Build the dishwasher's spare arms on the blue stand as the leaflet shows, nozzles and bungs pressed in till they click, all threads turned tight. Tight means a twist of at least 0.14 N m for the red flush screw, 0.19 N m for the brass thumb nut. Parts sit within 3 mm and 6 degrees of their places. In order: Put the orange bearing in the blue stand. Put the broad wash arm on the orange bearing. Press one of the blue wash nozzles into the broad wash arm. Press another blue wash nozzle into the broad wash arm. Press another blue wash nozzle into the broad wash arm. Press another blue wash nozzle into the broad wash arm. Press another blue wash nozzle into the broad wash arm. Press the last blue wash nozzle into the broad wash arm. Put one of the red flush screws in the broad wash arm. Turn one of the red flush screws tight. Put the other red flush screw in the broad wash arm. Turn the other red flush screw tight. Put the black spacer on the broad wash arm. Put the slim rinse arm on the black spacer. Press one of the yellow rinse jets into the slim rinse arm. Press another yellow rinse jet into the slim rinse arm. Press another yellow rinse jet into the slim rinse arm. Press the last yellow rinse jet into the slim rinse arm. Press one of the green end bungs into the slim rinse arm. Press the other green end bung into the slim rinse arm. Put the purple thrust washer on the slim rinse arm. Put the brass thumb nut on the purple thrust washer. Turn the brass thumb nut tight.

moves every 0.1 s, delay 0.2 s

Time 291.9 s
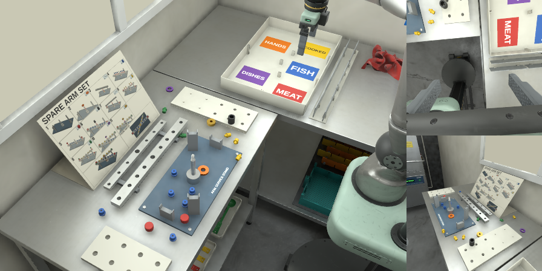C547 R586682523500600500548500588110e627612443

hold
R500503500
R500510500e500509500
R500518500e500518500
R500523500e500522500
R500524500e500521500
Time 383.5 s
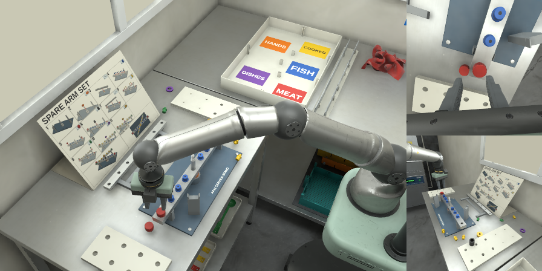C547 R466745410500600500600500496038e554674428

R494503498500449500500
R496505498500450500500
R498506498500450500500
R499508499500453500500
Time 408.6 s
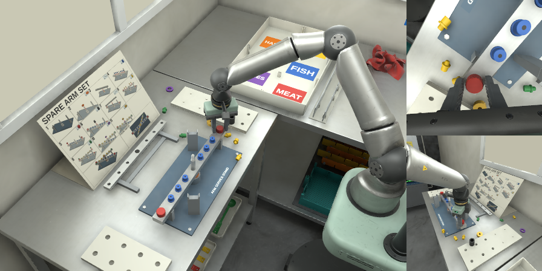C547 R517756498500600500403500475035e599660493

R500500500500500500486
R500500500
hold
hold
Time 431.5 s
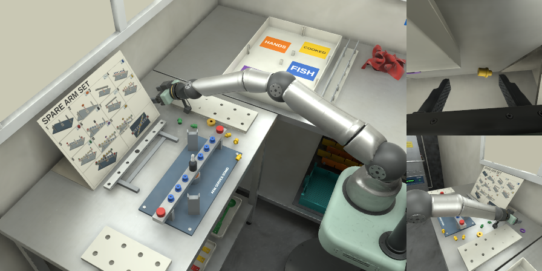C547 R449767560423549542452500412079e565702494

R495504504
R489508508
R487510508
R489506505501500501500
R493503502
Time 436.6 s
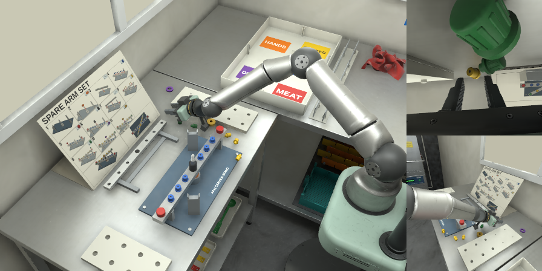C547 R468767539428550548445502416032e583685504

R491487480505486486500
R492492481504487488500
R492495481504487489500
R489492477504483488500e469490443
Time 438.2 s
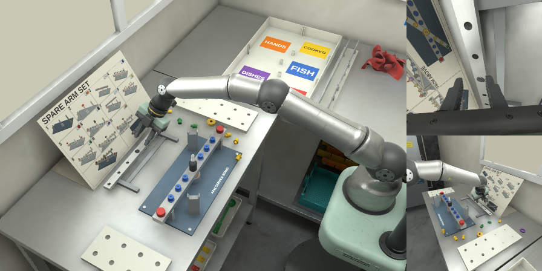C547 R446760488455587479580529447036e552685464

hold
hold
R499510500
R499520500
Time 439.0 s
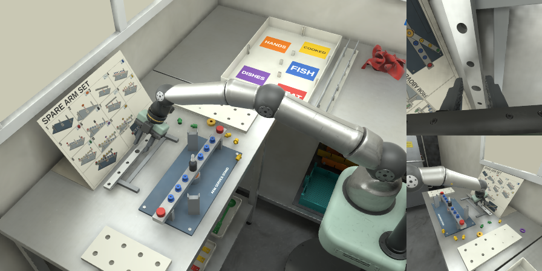C547 R445767487455586477581528449036e550691465

hold
R500500500500500500464
hold
R500502500
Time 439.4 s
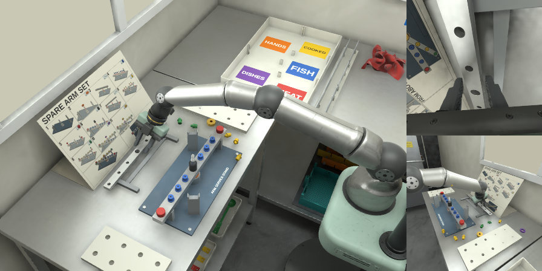C547 R445769487455586477581528449033e550692465

R499506500500500499500
hold
hold
R500493499500500500500
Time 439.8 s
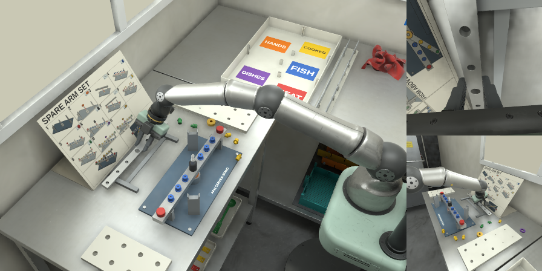C547 R445767487455586476581528449026e550692465

R503480498500498500500
R512465493501494500500
R523458488501490499500
R530455483500487499500
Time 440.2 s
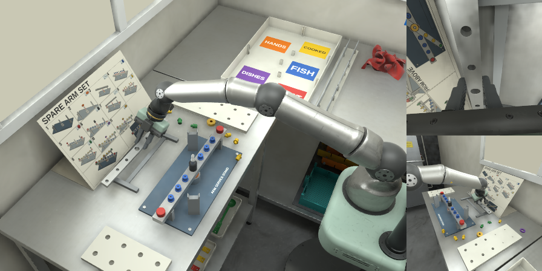C547 R446762486456587476583528451026e551689465

R535455480500485499500
R539457478500485499500
R542461476500485499500
R546470475499485499500
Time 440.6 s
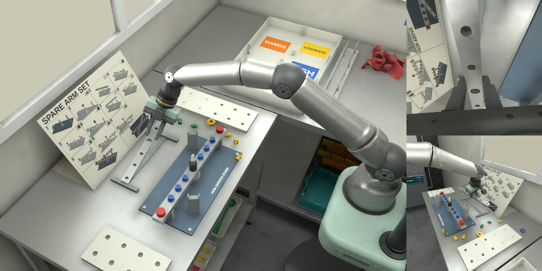C547 R460743479463587469591528470026e560670462

R548480473498485500500
R547491474498486500500
R544498475499488500500
R535504481499491500500
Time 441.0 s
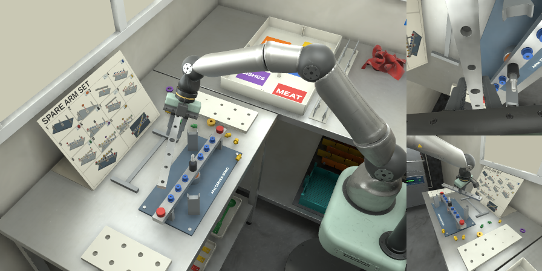C547 R480732467471587461596528490026e574652458

R524505487499493500500
R512504494
R504501497499499500500
hold
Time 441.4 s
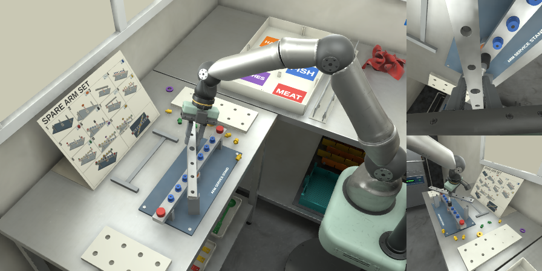C547 R493733460476587457596528502026e583644456

hold
R499493501500500499500
R499488501500500497500
R500494500500500493500
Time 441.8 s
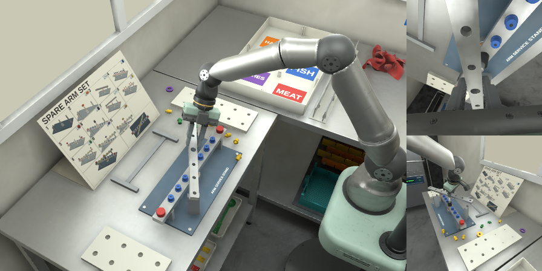C547 R493733460476587456596528502026e584644456

R500504500500500488500
R499508500500501487500
R499506500500501488500
R500503500
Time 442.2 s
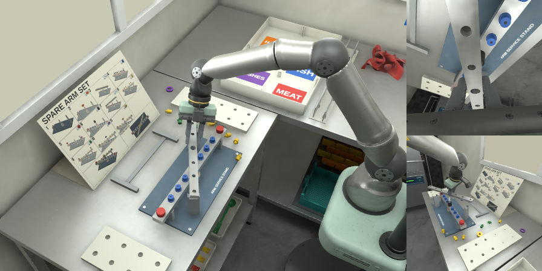C547 R493732460488589456599514502026e580646455

R500501501500500498500
hold
hold
R500510499
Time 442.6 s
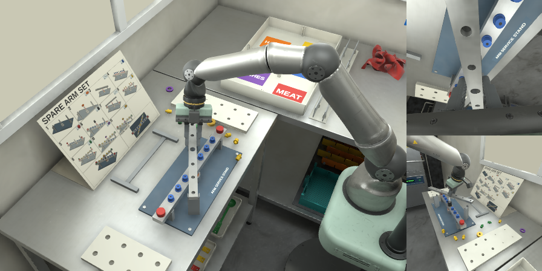C547 R493734460495590457600506502026e575650455

R500520499499500499500
R500520500
R500515501500500500500
R501511500
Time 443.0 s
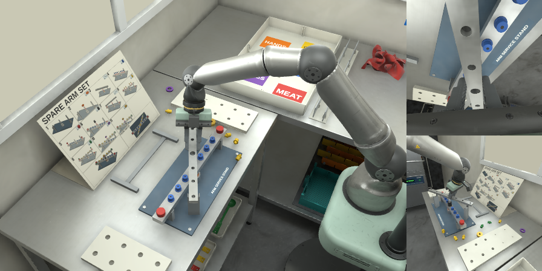C547 R493739460497590456600505502026e574651456

R500511499
R500510500
R500509500
hold
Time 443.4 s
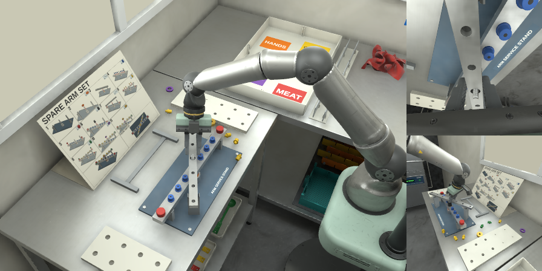C547 R493746460496590457600505502026e572653457

R500501500
hold
hold
R500500500500500500510
R500500500500500500508
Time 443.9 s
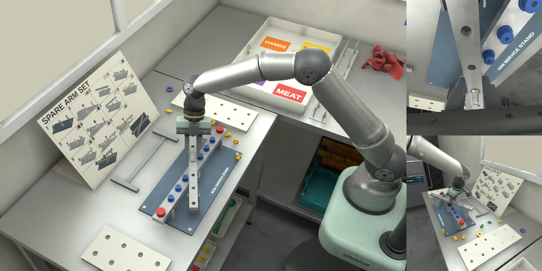C547 R493747460496590457600505502025e571654457

hold
R500500501
R500494503500499501500
R500484507501498502500
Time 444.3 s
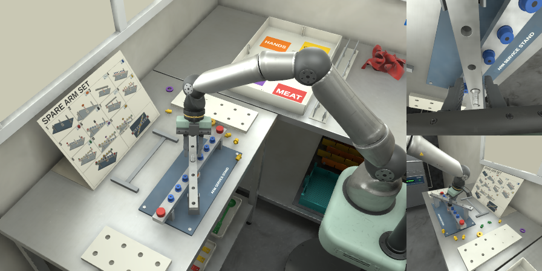C547 R493747460496590457600505502033e571654457

R498478517503494505500
R494481530505488509500
R490486542507482513492
R488489549510478515500
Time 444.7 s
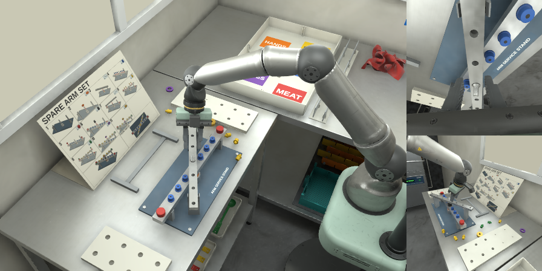C547 R492740465494591459599511509033e573652458

R486492552512476515500
R485496554512476515500
R485503555512476515500
R486510554513476514500
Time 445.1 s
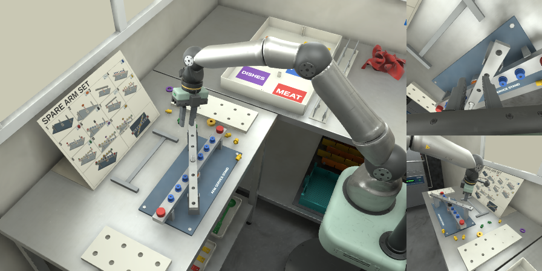C547 R487736487485594470585527544025e574655465

R486518550515476513500
R487525548516476512500
R488531545516475511500
R488535544516475511500
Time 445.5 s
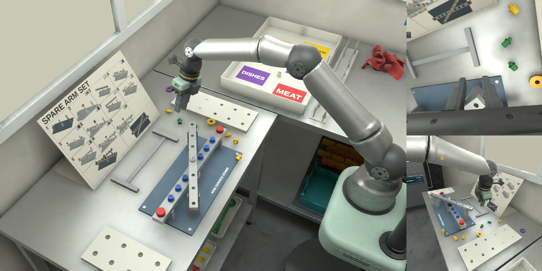C547 R480741510475595482556530577025e572663475

R488535542517477510500
R489533539517478509500
R490529532514481507500
R493523527511487505500
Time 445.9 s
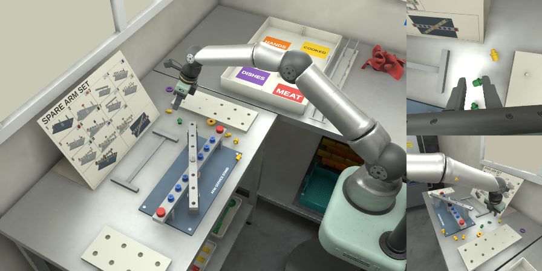C547 R475756530465593494520513597025e570675485

R495515517507492503500
R498506507
R500501501501499500500
hold
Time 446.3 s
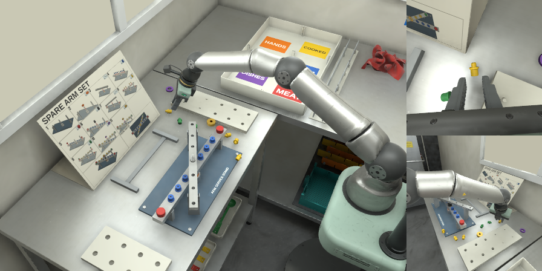C547 R473765540459591500501501600025e569685491

hold
R495510499
R491519499
R492520500
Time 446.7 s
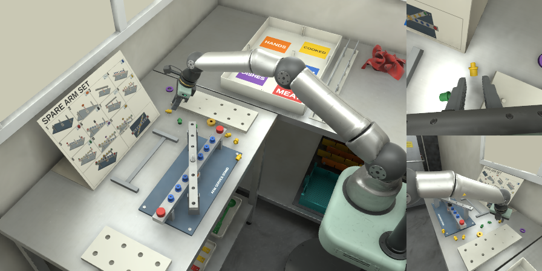C547 R473765540459591500501500600025e569685491

R495513501
R497507500
hold
R500501500
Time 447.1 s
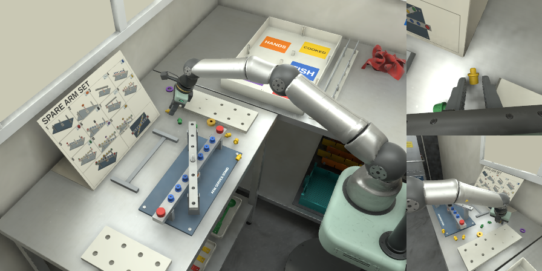C547 R469772540459591500501500600025e566693491

R500500500500500500475
hold
hold
hold
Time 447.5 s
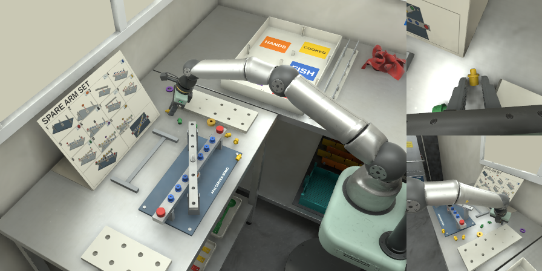C547 R469773540459591500501500600014e565693491

R500499500
R504489499498502500500
R509479498495504500500
R512473492487509499500
R511472484478515497500
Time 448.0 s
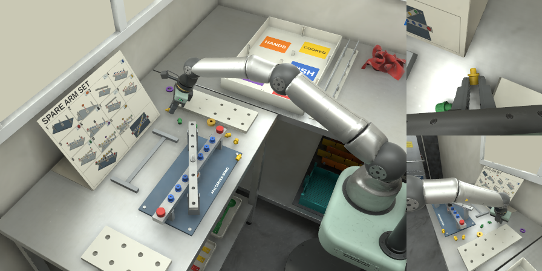C547 R470769539459591499503502600013e566692491

R510471478472519495500
R511471474470520493500
R512472472470520491500
R512472470470520489500
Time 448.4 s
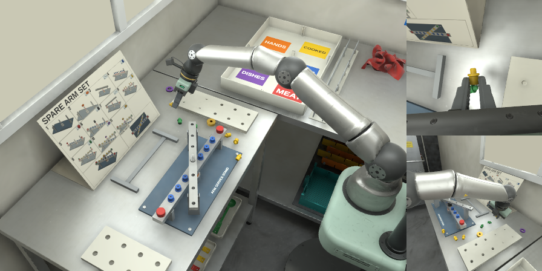C547 R475757532462590478527534590013e570687493

R511473469470519487500
R511474470470519486500
R510476470470518484500
R509478469470516482500
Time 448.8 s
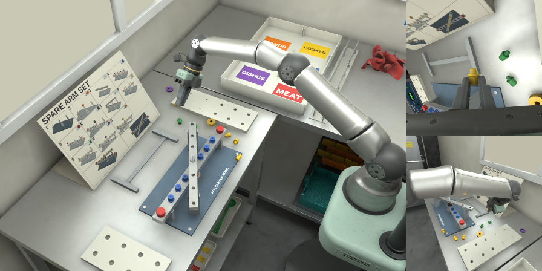C547 R480745519466580450559559555013e572685494

R508484467470515480500
R510489466471514479500
R512495464472512478500
R512501463472510477500
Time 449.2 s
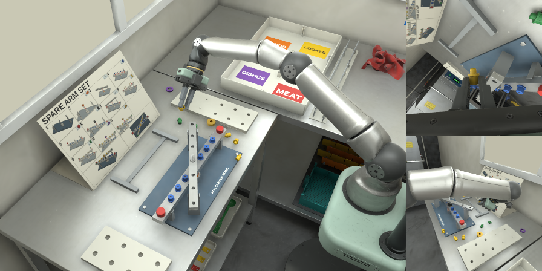C547 R484736504470561426584553510013e574684495

R512503464474508477500
R511503467477507478500
R509502473482505482500
R507502480487502488500
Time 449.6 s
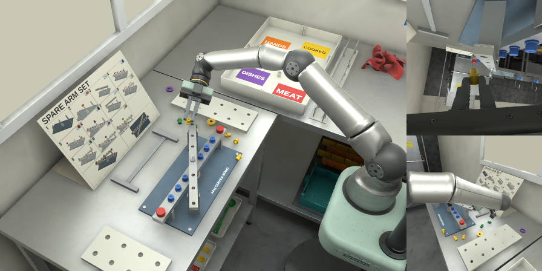C547 R490736488475537410596519481013e576682496

R504502489494501494500
R502501496498500498500
hold
hold
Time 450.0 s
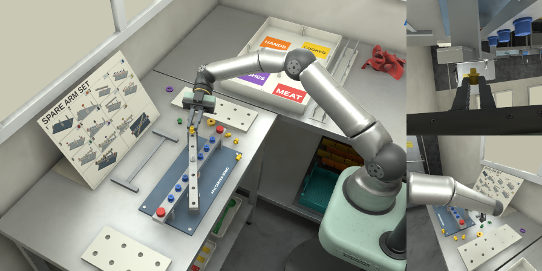C547 R492737481477526406597500476013e576681496

R499505500505500499500
R499510500509500498500
R500510500507500498500
R500507500
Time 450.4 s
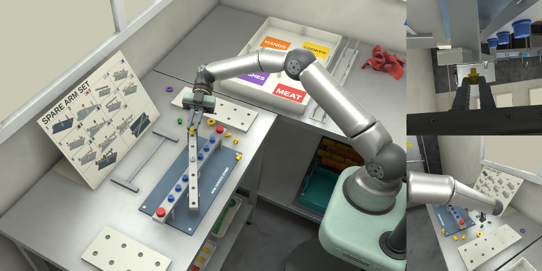C547 R492738481477530407597500476013e576681496

R500505500501500500500
R500504500
R500502500
hold
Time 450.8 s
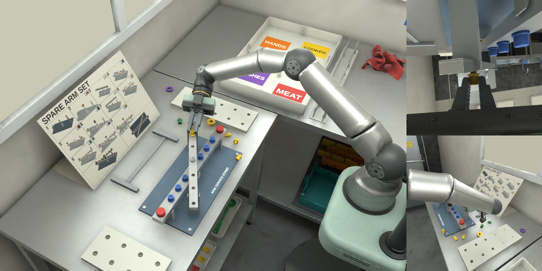C547 R492741481478534409597500476013e575680495

hold
R500504500
R500508500501500499500
R501511500502500499500
R501515500503500498500
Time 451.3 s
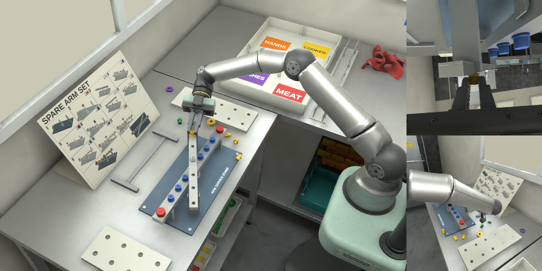C547 R492742481478534409597500476013e575681495

hold
hold
R500508500501500499500
R500502500500500500510
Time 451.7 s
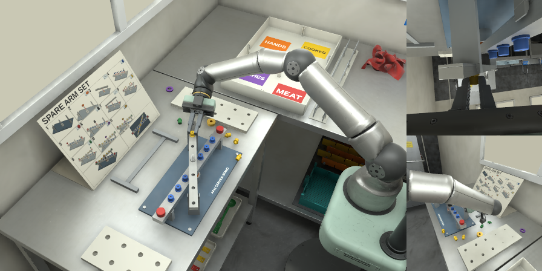C547 R492742481478535409597500476013e575681495

R499500500500500500509
R500496500
R502490506
R505484513501500499500
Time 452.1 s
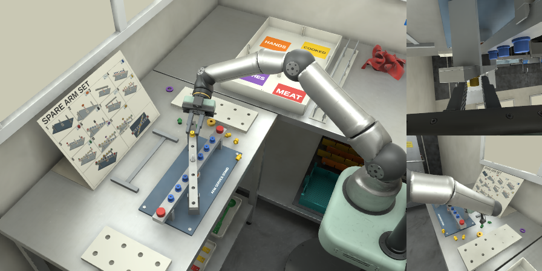C547 R492743481478534409597500476022e575681495

R514482518502501499500
R524485520503502499503
R534494520505502499500
R541504518506502498500
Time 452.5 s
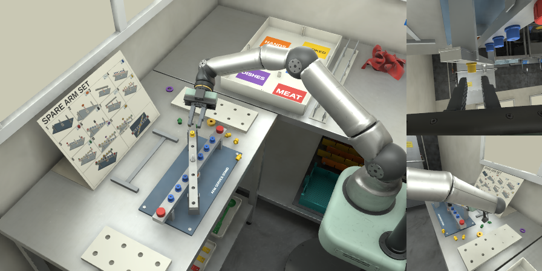C547 R495737486478535409597500476022e578678496

R547513516506503498500
R550520514507503498500
R547527512507503497500
R541533511507503497500
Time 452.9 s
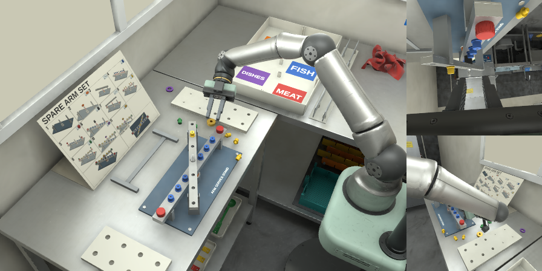C547 R513738494474543414596500472025e589667496

R531537508507503498500
R520537505506502498500
R510533503504502498500
R503527501503501499500
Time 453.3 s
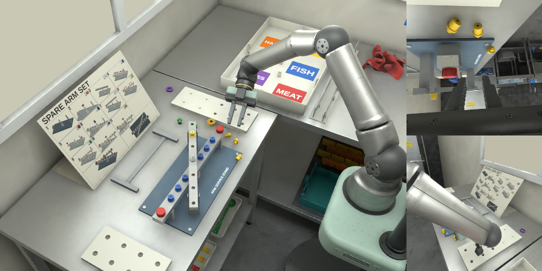C547 R531751499472553420594500466025e597662497

R500515499
R499504500501500500500
hold
hold
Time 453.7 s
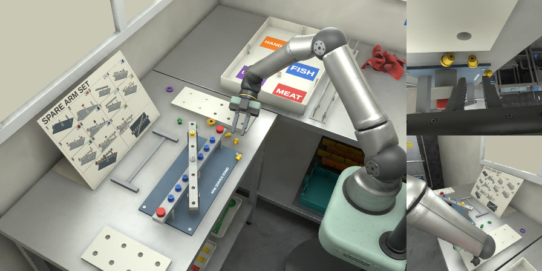C547 R533763499471557423594500465025e595665499

R500511500
R500521500
R500520500500501500500
R500514499
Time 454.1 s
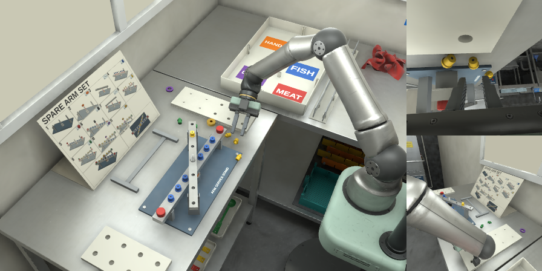C547 R533765499471557423594500465025e595666500

R500508500
R500504500500500500475
R500501500
hold
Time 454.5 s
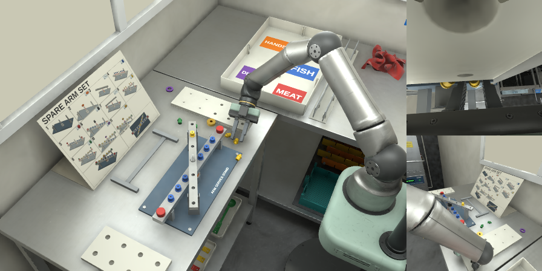C547 R533771499470557423593500464025e594670502

hold
R500498500
R500489500502500498500
R499478498504500496500
R494471491509500493500
